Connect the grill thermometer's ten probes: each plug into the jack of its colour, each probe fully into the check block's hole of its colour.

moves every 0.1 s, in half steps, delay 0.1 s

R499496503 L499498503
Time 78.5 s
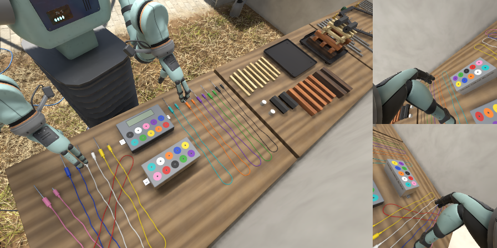C562 R436625288500600500577500436081t513490603i518589604m503590605e362628304 L502608337500600500423500563081t513510603i518411604m503411605e474623394

hold
Le519498506
Le527498511
L501496504
hold
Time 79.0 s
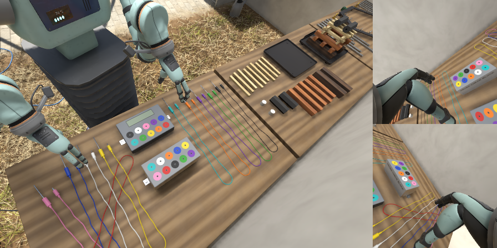C562 R436625288500600501577500436081t513490603i518589604m503590605e362628304 L502608337500600500423500563081t513510603i518411604m503411605e477623395

hold
hold
B498505492
B495516478
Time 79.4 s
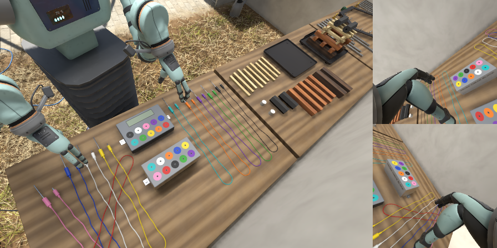C562 R436625288500600501577500436081t513490603i518589604m503590605e362628304 L502608337500600500423500563081t513510603i518411604m503411605e477622395

B492527462
B489536449
B488543439
B487547434
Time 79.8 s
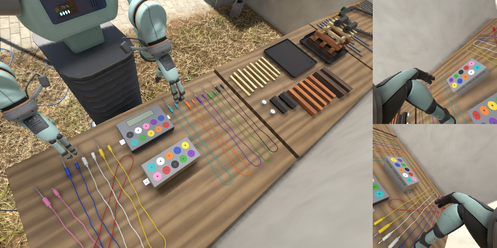C562 R426625298500600501568500427081t513490603i518589604m503590605e356628320 L499608337500600500432500573081t513510603i518411604m503411605e480623399

B487547434
B488543438
B489537446
B491529459
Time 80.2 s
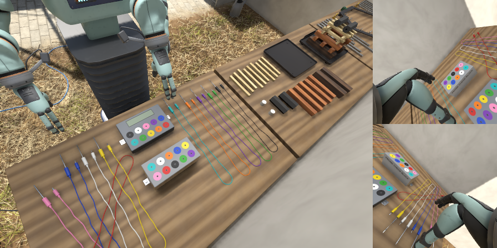C562 R415624316500600500552500415081t513490603i518589604m503590605e350628351 L494608340500600500447500585081t513510603i518411604m503411605e487622403

B495518474
hold
hold
hold
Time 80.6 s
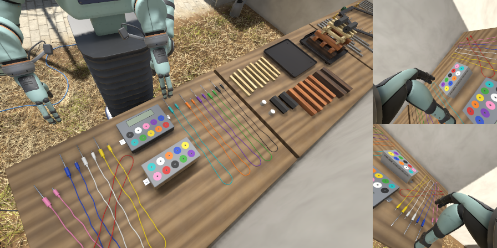C562 R412624322500600500547500412081t513490603i518589604m503590605e350628365 L493608341500600500453500588081t513510603i518411604m503411605e491622404

hold
hold
hold
hold
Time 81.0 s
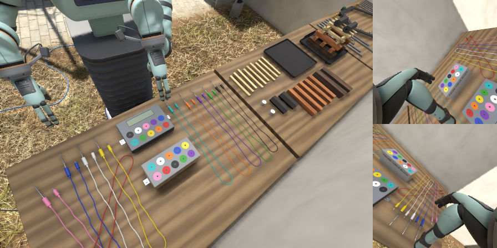C562 R411625320500600501547500412081t513490603i518589604m503590605e349628364 L492608340500600500453500588081t513510603i518411604m503411605e490622404

hold
hold
hold
hold
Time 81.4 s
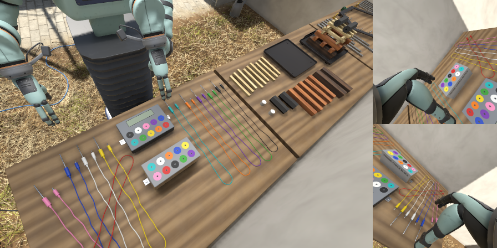C562 R412625321500600501547500412081t513490603i518589604m503590605e350628364 L492608340500600500453500588081t513510603i518411604m503411605e490622404

Ri499500500m500493500
Ri497500500m500474495
Ri496500500m501455478
Ri496500500m502456461
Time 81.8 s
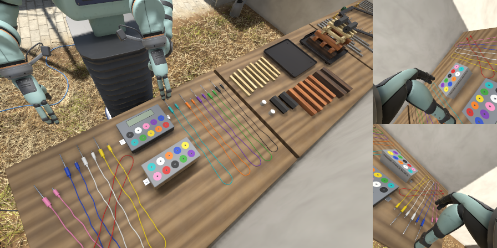C562 R412625321500600501547500412079t513490603i516589604m503573603e349628364 L492608340500600500453500588081t513510603i518411604m503411605e490622404

Rm501473463
Rm500490478
Rm501498494
Rm500499497
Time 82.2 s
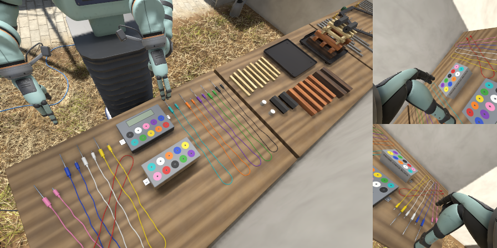C562 R411625321500600501547500412060t513490603i513588604m505537565e349628364 L492608340500600500453500588081t513510603i518411604m503411605e490622404

hold
Rm500500498 Li499500500m500507500
Li497500500m500525495
Li496500500m501545478
Li496500500m502544461
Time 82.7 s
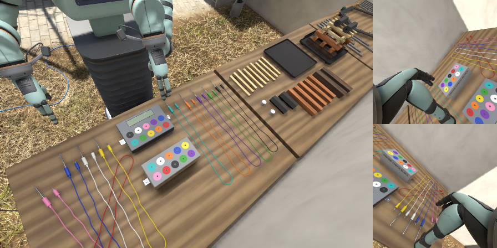C562 R412625321500600501547500412060t513489603i513588604m505537563e349628364 L492608340500600500453500588079t513510603i516411604m504426603e490622404

Li498500500m500528463
hold
Li499499500m501502492
Lm501501497
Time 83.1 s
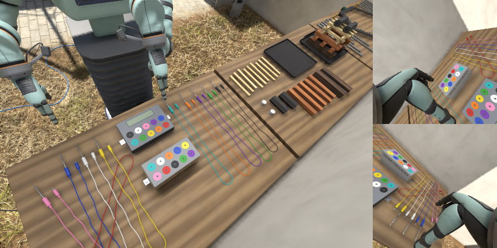C562 R411625321500600501547500412060t513489603i513588604m505537563e349628364 L492608340500600500453500588061t513511603i513411604m504463564e490622404

hold
L499498503m500500499
L497498499498500501500
L496498493497500502500
L492496488495498503500e512496497
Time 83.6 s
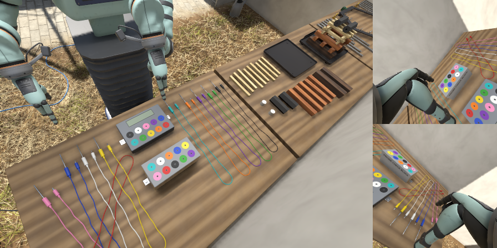C562 R411625321500600501547500412060t513489603i513588604m505537563e349628364 L491608339499600499453500588060t513511603i513412604m505464562e491622404

L489496483493498504500e512494497
L485498478491498504500e519494497
L486498473488498503500e527492496
L488498467486498505500e529492497
